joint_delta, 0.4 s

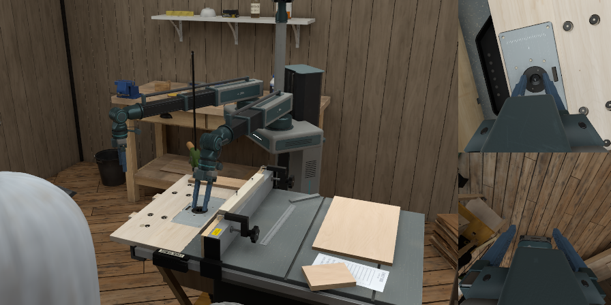R joints -18 160 209 0 -90 18, 785 63 1, 0 0 -100, 0 -100 0, 80. L joints 38 106 108 0 -69 0, 602 602 16, 28 22 -93, 62 -79 0, 34. Torso joints 650. Camera 1074 2027 799, -36 -86 -36, -92 38 0

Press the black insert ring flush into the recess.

L500507507502469500500
